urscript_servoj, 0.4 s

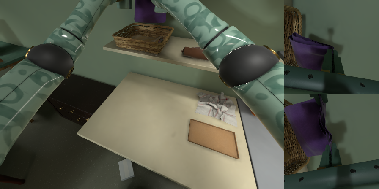R joints 97 -5 -56 47 24 -64 -18, 770 -9 1362, 99 3 -12, 12 -4 99, 3. L joints 93 7 -39 46 51 -45 -70, 804 106 1365, 94 -33 -12, 11 -4 99, 3. Torso joints 367. Base. Head 6 46. Camera 136 8 1405, 69 7 -72, 10 -99 0
servoj([1.6990, -0.0857, -0.9724, 0.8251, 0.4153, -1.1248, -0.3160]) # right
rq_move(248) # right
servoj([1.6238, 0.1280, -0.6822, 0.8044, 0.8838, -0.7907, -1.2222]) # left
rq_move(248) # left
set_torso([0.367])
set_base([0.000, 0.000, 0.0000])
set_head([0.1007, 0.8001])

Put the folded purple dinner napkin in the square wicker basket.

servoj([1.6955, -0.0948, -0.9827, 0.7992, 0.3858, -1.1056, -0.2971]) # right
rq_move(253) # right
servoj([1.6215, 0.1194, -0.6848, 0.7692, 0.9023, -0.7398, -1.2765]) # left
rq_move(255) # left
set_base([0.000, 0.000, 0.0007])
